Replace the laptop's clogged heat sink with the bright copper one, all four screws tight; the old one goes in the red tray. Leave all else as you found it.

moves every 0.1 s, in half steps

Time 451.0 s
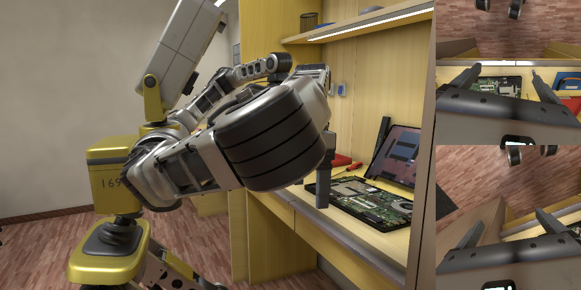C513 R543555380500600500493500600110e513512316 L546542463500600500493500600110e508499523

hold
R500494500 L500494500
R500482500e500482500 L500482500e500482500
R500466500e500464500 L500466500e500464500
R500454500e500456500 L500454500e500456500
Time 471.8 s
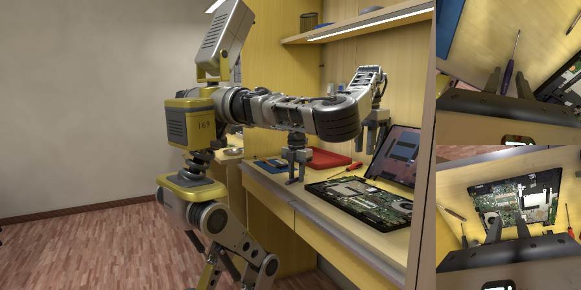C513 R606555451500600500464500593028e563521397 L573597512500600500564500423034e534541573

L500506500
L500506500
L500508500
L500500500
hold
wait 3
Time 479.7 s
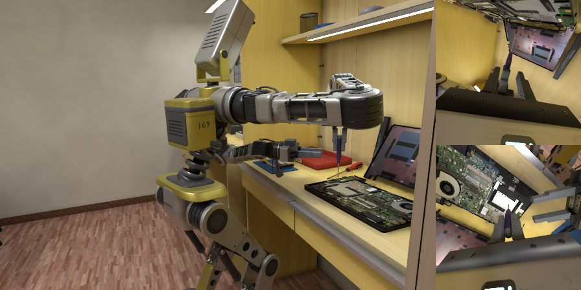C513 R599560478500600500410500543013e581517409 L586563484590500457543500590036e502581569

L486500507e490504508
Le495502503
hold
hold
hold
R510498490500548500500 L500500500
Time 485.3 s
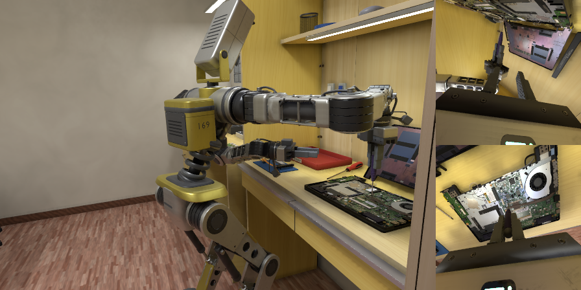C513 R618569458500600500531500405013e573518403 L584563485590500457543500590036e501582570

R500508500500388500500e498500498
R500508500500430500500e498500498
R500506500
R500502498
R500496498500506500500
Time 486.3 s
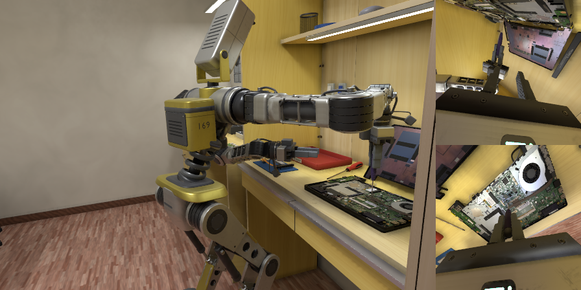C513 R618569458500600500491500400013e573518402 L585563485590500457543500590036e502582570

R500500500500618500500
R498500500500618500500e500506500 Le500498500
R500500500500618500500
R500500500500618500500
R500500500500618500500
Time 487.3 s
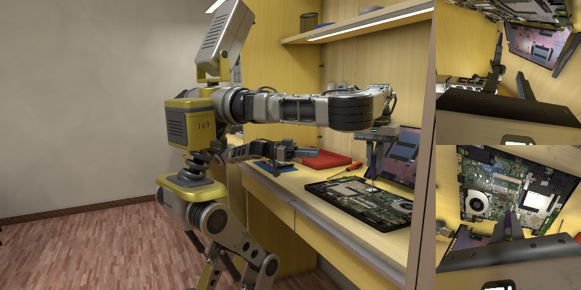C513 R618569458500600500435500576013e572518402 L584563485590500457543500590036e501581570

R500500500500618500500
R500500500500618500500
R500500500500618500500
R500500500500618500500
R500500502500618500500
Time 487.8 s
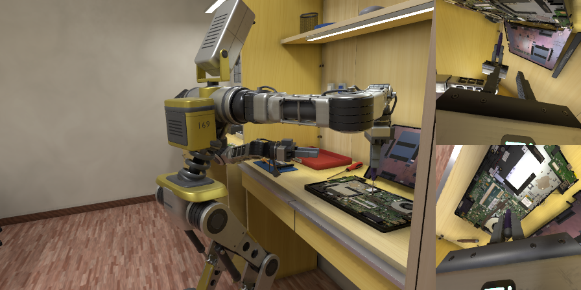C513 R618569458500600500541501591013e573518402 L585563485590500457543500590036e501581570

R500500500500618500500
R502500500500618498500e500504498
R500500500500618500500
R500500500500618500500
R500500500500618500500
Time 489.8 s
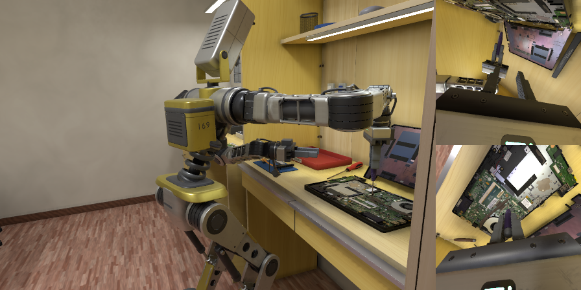C513 R618569458500600500526500597013e572517402 L584563485590500457543500590036e502582570

R500506500500378500500
R502506500500380500500
R502506500500380500500
R500506500500378500500
R500506500500378500500
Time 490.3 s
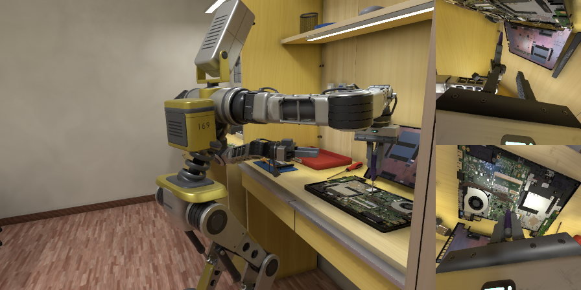C513 R618569458500600500417500556013e572517402 L584563485590500457543500590036e502582570

R500506500500380500500e500506500 Le500498500
R502506500500380500500
R502506500500378500500
R500506500500378500500
R500506500500380498500
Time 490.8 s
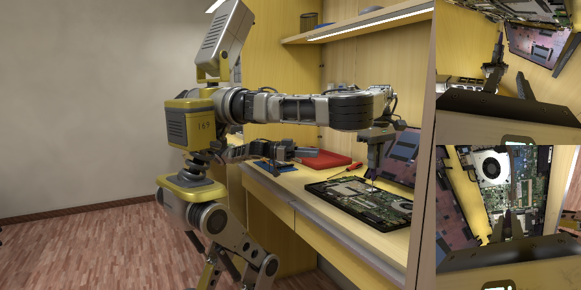C513 R618569458500600500414500449013e573517402 L584563485590500457543500590036e502581570

R500506500500380498500
R500506500500380500500
R502506500500380500500
R500506500500378500500e502504498
R500508500500378500500
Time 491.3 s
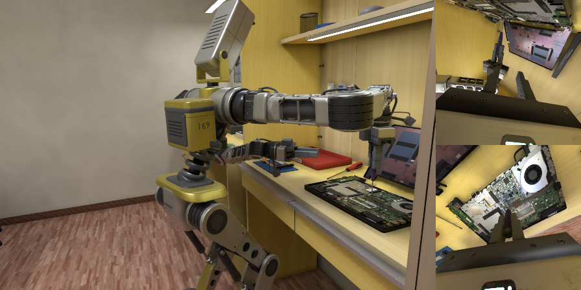C513 R618569458500600500508500400013e572517402 L584563485590500457543500590036e502582570

R500508500500380500500
R500508500500388500500
R500508500500428500500
R500506500
R500502500500494500500
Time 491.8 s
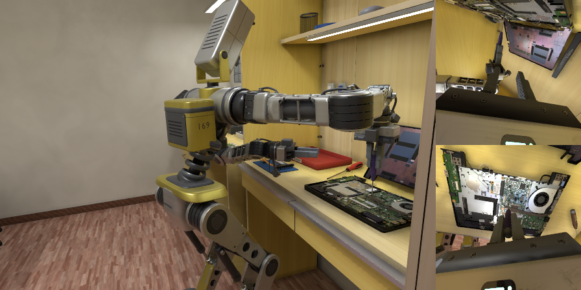C513 R618569458500600500566500425013e573517402 L584563485590500457543500590036e502582570

R500496500500506500500
R500496500500548500500
R502496500500592500500
R502498500500612500500e502504498
R500500500500618500500
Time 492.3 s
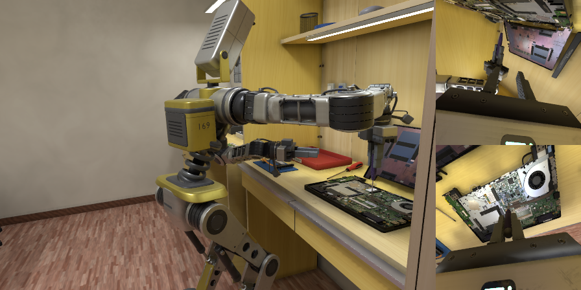C513 R618569458500600500503500400013e573517403 L585563485590500457543500590036e502582570

R500500498500618500500
R498500498500618500500
R500500500500618500500
R500500500500618500500
R500500500500618500500e500506500 Le500498500
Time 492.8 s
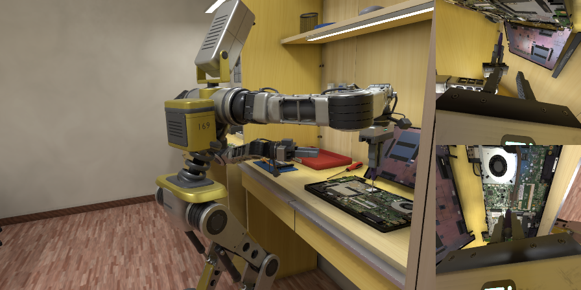C513 R618569458500600500411500454013e572517402 L585563485590500457543500590036e502582570

R500500500500618500500
R500500502500618500500
R498502502500618500500
R498500500500618500500
R500500498500618500500
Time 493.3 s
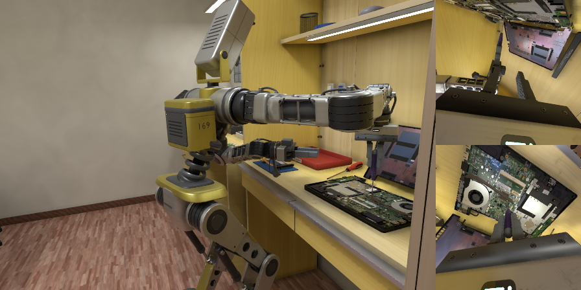C513 R618568458501600500420501560013e572517402 L585563485590500457543500590036e502581570

R500500500500618500500
R500500502500618500500
R500500502502618500500
R500500500502618500500e500506498
R502500498500618500500
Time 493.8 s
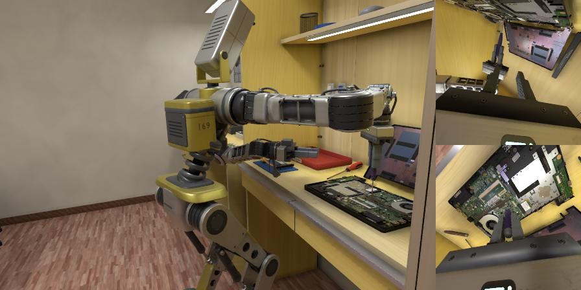C513 R618569458500600500508500600013e572517402 L584563485590500457543500590036e502582571

R500500500500618500500
R500500500500618500500
R500500500500618500500
R500500500500618500500
R500500500500618500500
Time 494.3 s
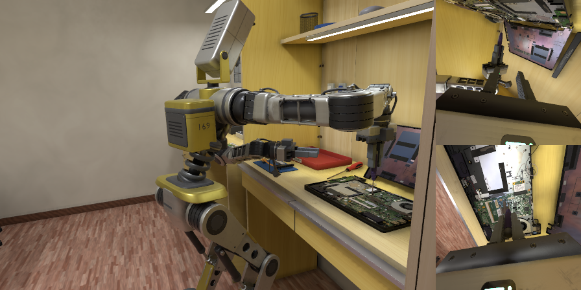C513 R618569458500600500597500525013e572517402 L585563485590500457543500590036e502582571

R500500500500618500500
R500500500500610500500e502506500 Le500498500
R500504500500568500500
R502510500500524500500
hold
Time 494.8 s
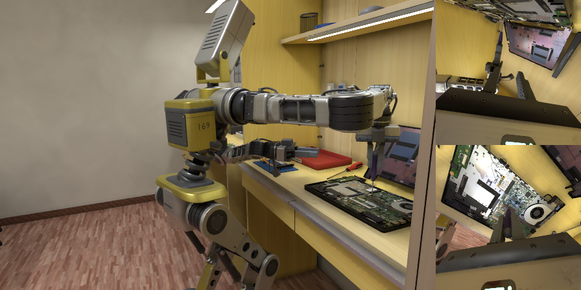C513 R618569458500600500592500462013e573518402 L584563485590500457543500590036e502581571

R500506500
hold
hold
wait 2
R500506500500448500500
R500506500500398500500
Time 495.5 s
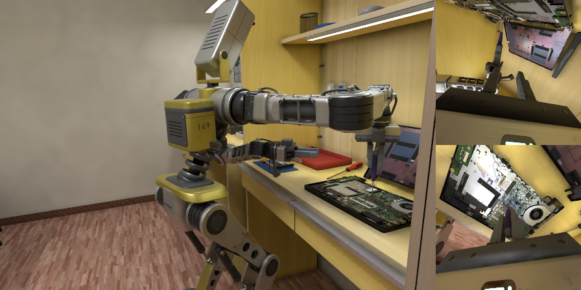C513 R618569458500600500597500476013e573518403 L584563485590500457543500590036e502582571

R500506500500382500500
R500506500500380500500
R500506500500380500500
R500506500500380500500
R500506500500380500500
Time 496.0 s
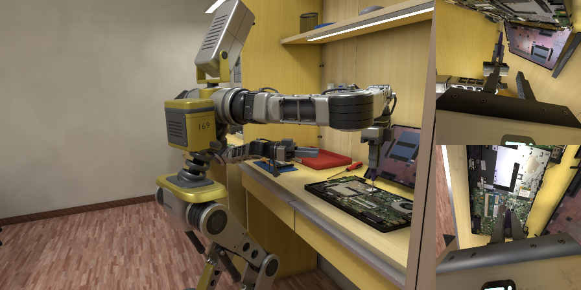C513 R618569458500600500565500576013e573517403 L584563485590500457543500590036e502582571

R500506498500380500500
R500506498500380500500e500506498
R500506500500380500500
R502506500500378500500
R502506500500378500500
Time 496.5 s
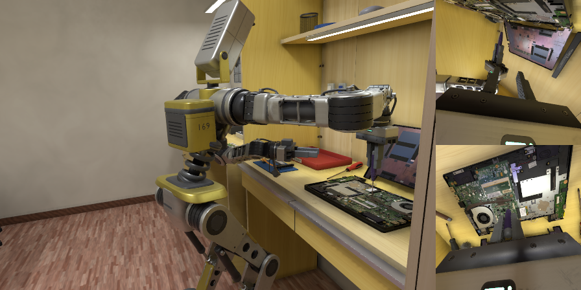C513 R618569458500600500459500591013e572517402 L584563485590500457543500590036e503582571

R500506500500380500500
R500506500500380500500
R500506500500380500500
R500506500500380500500
R500506500500378500500
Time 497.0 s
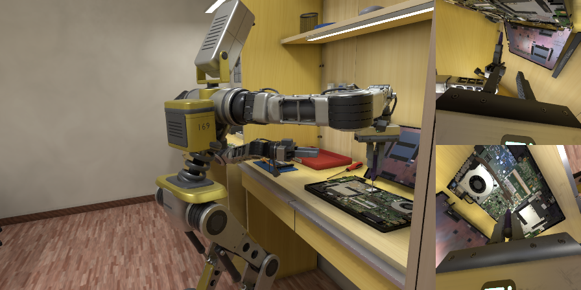C513 R618569458500600500400500503013e572517402 L584563485590500457543500590036e503582571

R502506500500378500500e500506500 Le500498500
R502506500500380500500
R500506500500380500500
R500506500500380500500
R500506500500380500500
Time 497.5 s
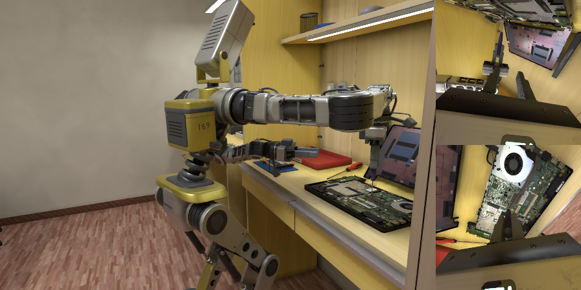C513 R618569458500600500454500411013e573517403 L584563485590500457543500590036e503581571

R500506500500380500500
R500506500502378500500
R500506500502378500500
R500506500500388500500e500504498
R500506500500430500500
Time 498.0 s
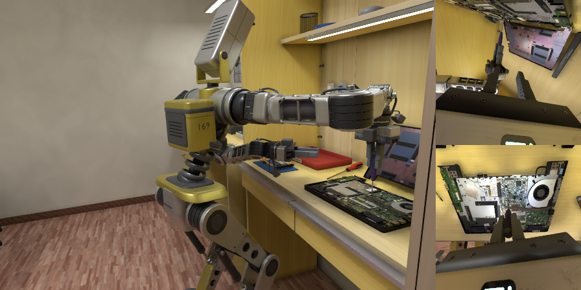C513 R618569458500600500558500419013e573517403 L584563485590500457543500590036e503582571

R500506500500474500500
R500500500
R500496500500506500500
R500494500500548500500
R500496500500594500500
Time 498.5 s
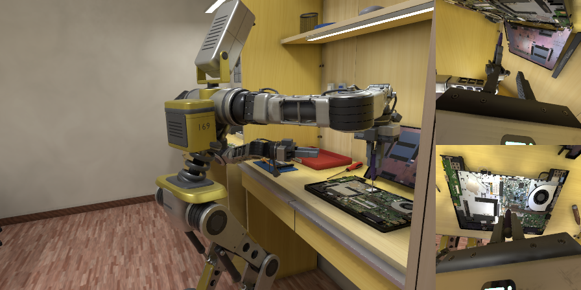C513 R618568458500600500554500416013e573517403 L585563485590500457543500590036e503582571

R500500498500612500500
R500500498500616500500
R500500500500618500500
R500500500500618500500e500506500 Le500498500
R500500500500618500500 Le494498499
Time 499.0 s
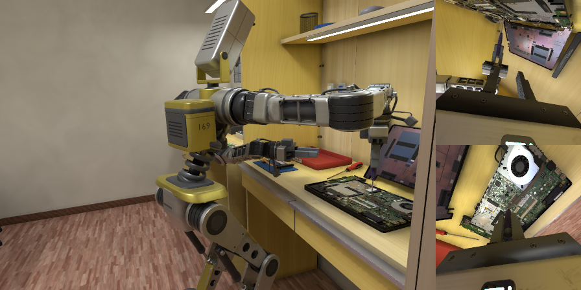C513 R618568458500600500450500414013e572518402 L585563485590500457543500590036e503581571

R500500500500618500500
R500502500500618500500
R500500500500618500500
R500500500500618500500
R500500500500618500500e500504498
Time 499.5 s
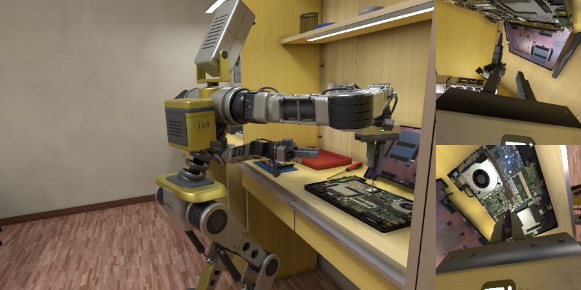C513 R618568458500600500400500508013e572517402 L584563485590500457543500590036e502581570

R500500500500618500500
R500498502500618500500
R498500502500618500500
R500500500500618500500
R500500500500618500500
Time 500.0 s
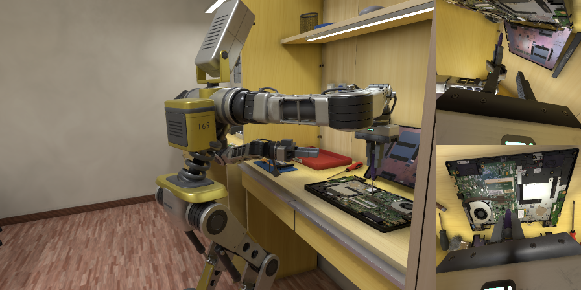C513 R618568458500600500454500589013e572517402 L585563485590500457543500590036e502582571

R500500500500618500500e502506500
R500500500500618500500
R500500500500618500500
R500500500500618500500
R500500500500618500500
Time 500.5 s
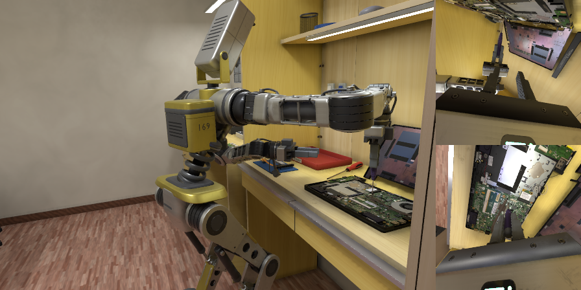C513 R618568458500600500569500573013e573517403 L585563485590500457543500590036e503582571

R500500500500618500500
R500500500500618500500
R500500500500618500500
R502500500500610498500
R500506500500568498500
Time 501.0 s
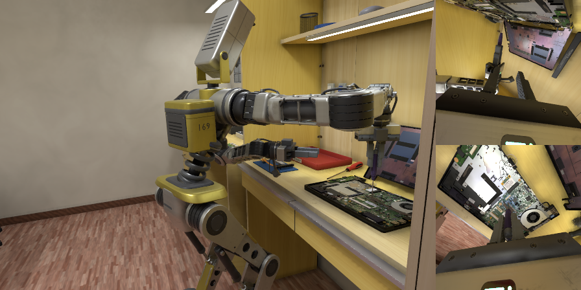C513 R618568458500600500596500472013e573517403 L585563485590500457543500590036e503582571

R500510500500524500500e500508500 Le500498500
R500508500
hold
hold
R500506500500448500500
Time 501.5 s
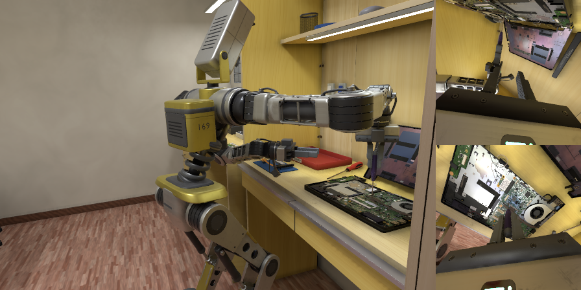C513 R618569458500600500592500461013e573518402 L584563485590500457543500590036e502582571

R500506500500398500500
R500506500500382500500
R500506500500380500500
R500506500500380502500
R502506500500380502500
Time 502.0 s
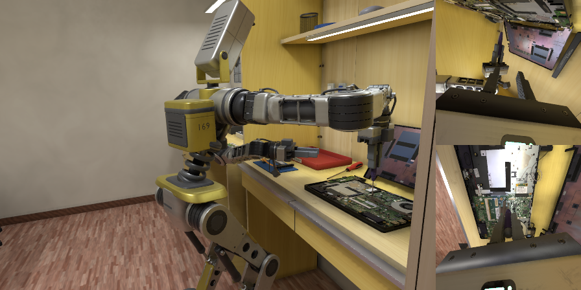C513 R618569458500600500580500560013e573517402 L584563485590500457543500590036e502582571

R500506500500380500500
R500506500500380500500
R500506500500378500500
R500506500500378500500e500506500 Le500498500
R500506500500380500500
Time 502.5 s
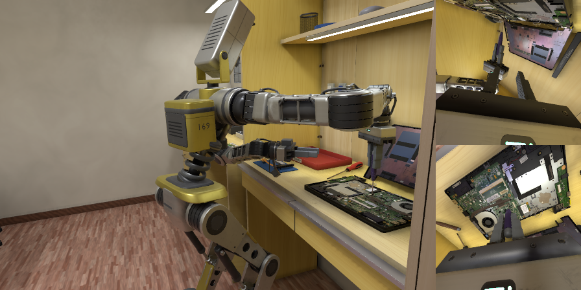C513 R618569458500600500481500598013e572517402 L584563485590500457543500590036e503582571

R500506500500380500500
R500506500500380500500
R500506500500380500500
R500506500500378500500
R500506500500378500500
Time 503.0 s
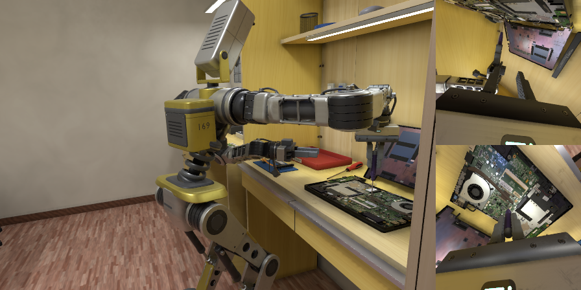C513 R618569458500600500403500525013e572517402 L584563485590500457543500590036e502582571

R502506500500380500500
R502506500500380500500e502506500 Le500498500
R500506500500380500500
R500506500500380500500
R500506500500378500500
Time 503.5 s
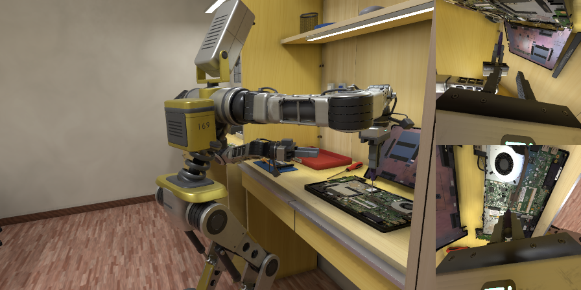C513 R618569458500600500435500424013e572517402 L584563485590500457543500590036e502581571

R500506500500378500500
R500506500500380500500
R502506500500380500500
R502506500500380500500
R502506500500388500500e500506500 Le500498500
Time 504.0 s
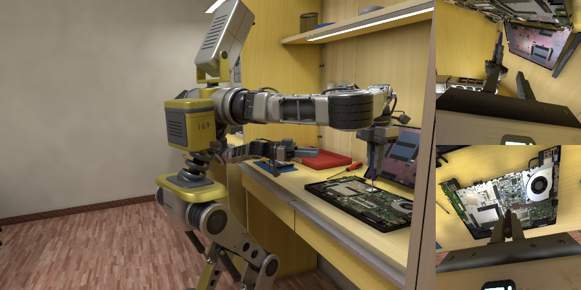C513 R618569458500600500530500405013e573517402 L584563485590500457543500590036e502581571

R500506500500428500500
hold
R500500500500494500500
R500496500500506500500
R500494500500548500500
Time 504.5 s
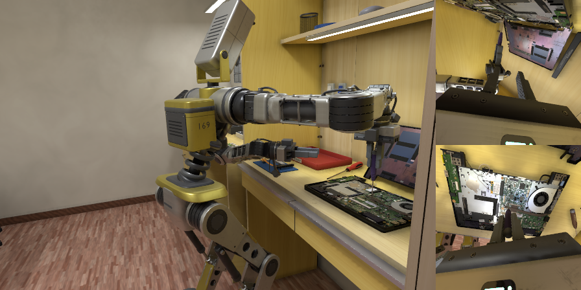C513 R618569458500600500565500424013e573518402 L585563485590500457543500590036e502581571

R500496500500592500500
R502500500500612500500
R502500500500618500500
R500500500500618500500
R498500500500618500500
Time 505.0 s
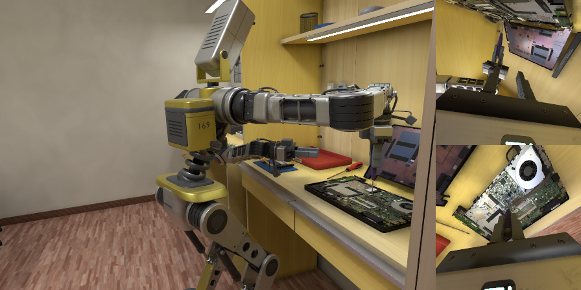C513 R618568458500600500470500405013e573517403 L585563485590500457543500590036e502581571

R500500500500618500500
R500500500500618500500e500504498
R500500500500618500500 Le497504497
R500500500500618500500
R500500500500618500500
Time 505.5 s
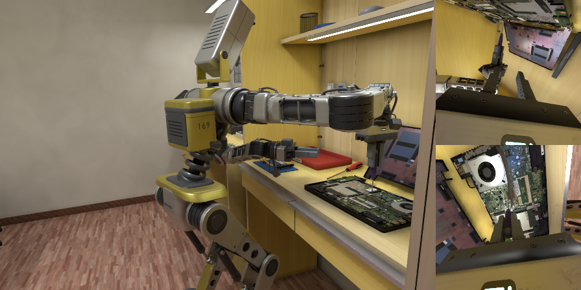C513 R618568458500600500401500486013e572517402 L584563485590500457543500590036e502582570

R500500500500618500500
R500500500500618500500
R498500500500618500500e500506498
R500500500500618500500
R500500500500618500500
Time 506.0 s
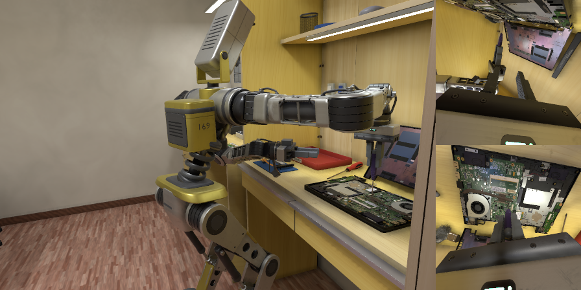C513 R618568458500600500444500583013e572518402 L585563485590500457543500590036e502582570

R500500500500618500500
R500500500500618500500
R500500500500618500500
R500500502500618500500
R500500502500618500500
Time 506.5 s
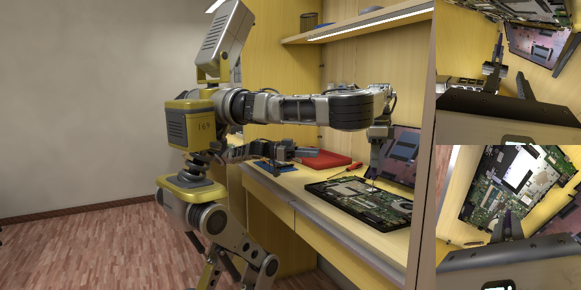C513 R618568458500600500551500586013e573517403 L585563485590500457543500590036e502582570

R500500500500618500500e500506500 Le500498500
R500500500500618500500
R502500500500618498500
R500500500500618500500
R500500500500610500500
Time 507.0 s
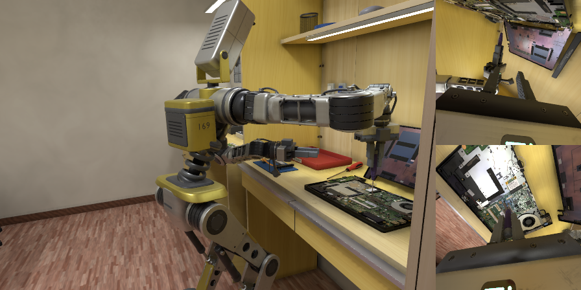C513 R618568458500600500600500492013e573517403 L585563485590500457543500590036e502582571

R500506500500568500500
R500510500500524500500
R500508500
hold
hold
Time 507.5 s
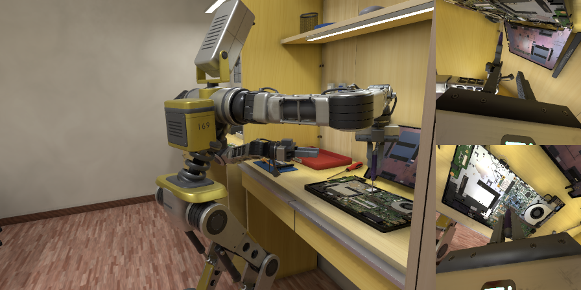C513 R618569458500600500592500461013e573517403 L584563485590500457543500590036e502582571

R500506498500448500500
R500506498500398500500
R498506498500382500500
R498506500500380500500
R500506498500380500500e500506500 Le500498500
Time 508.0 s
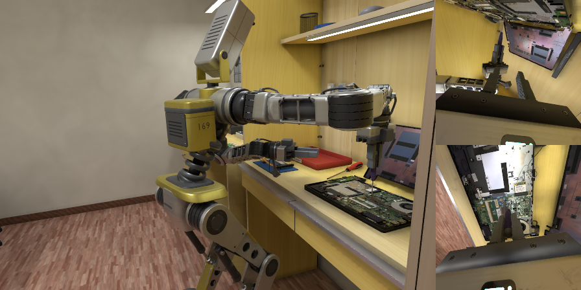C513 R618569458500600500586500551013e572517402 L584563485590500457543500590036e502582571

R500506498500380500500
R500506498500380500500
R500506498498380500500
R500506498498380500500
R500506498500378500500
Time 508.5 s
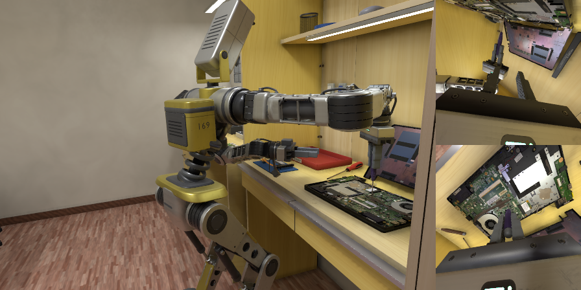C513 R618569458500600500492500600013e572517402 L584563485590500457543500590036e502581571

R502506498500378500500
R502506498498380500500
R502506500498380500500e502506500
R502506500500380500500
R502506498500380500500
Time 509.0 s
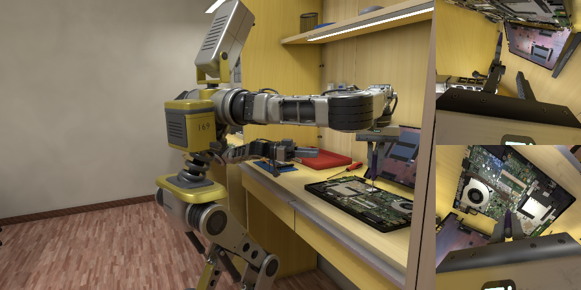C513 R618569458500600500407500536013e572518402 L584563485590500457543500590036e503582571

R500506500500378498500
R500506500500378498500
R502506500500380500500
R502506500500380500500
R502506500500380500500
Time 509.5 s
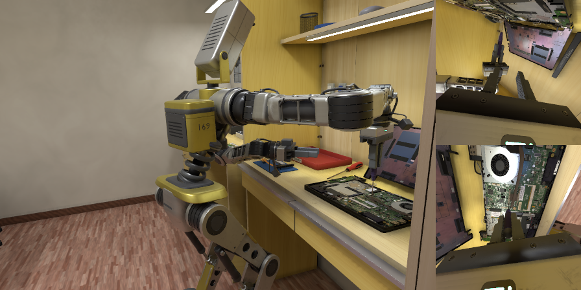C513 R618569458500600501427500432013e572517402 L584563485590500457543500590036e503582571

R500506500500380500500e502506500 Le500498500
R500506502500378500500
R500506502500378500500
R500506500500380500500
R500506500500380500500
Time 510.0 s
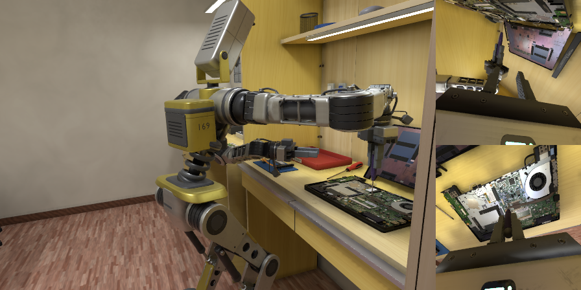C513 R618569458500600500530500405013e573517403 L584563485590500457543500590036e503582571

R500506500500388500500
R500506500500428500500
hold
R500500500
R500496500500506500500
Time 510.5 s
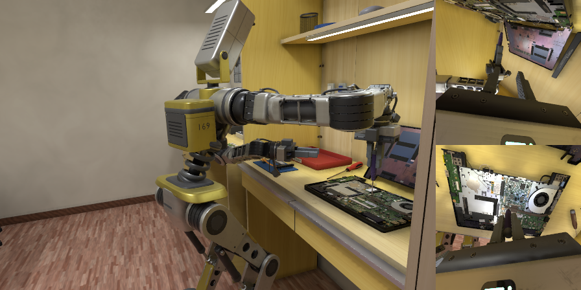C513 R618569458500600500566500425013e573517403 L585563485590500457543500590036e503582571

R500494498500548500500
R498496498500594500500
R498500500500612500500e498506500 Le500498500
R500500500500616500500
R502500500500618500500
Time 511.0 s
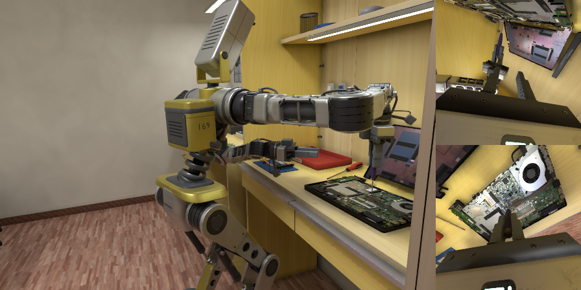C513 R618568458500600500481500402013e572518402 L585563485590500457543500590036e503581571

R500500500500618500500
R500500500500618500500
R500500500500618500500
R500500500500618500500
R500500500500618500500
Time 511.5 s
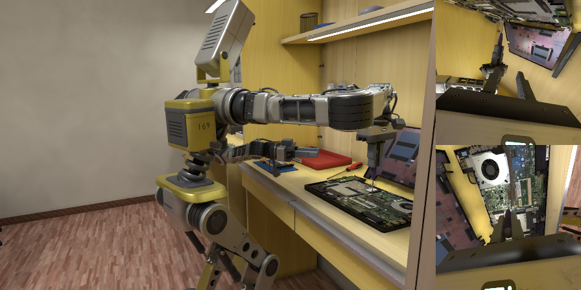C513 R618568458500600500403500475013e572517402 L585563485590500457543500590036e503581571

R500500500500618500500
R500500500500618500500e502506500 Le500498500
R500500500500618500500 Le494500499
R500500502500618500500
R498502500500618502500
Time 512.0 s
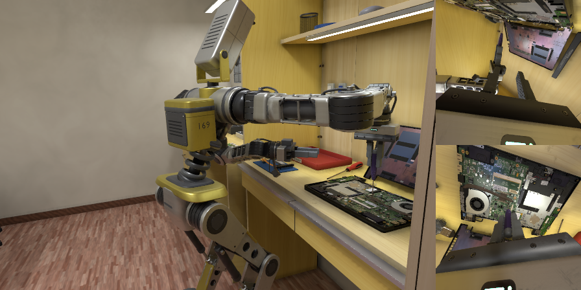C513 R618568458500600500435500576013e572517402 L584563485590500457543500590036e502581570

R500500500502618500500
R500498500500618500500
R498500500500618500500
R500500500500618500500e500504498
R500500500500618500500
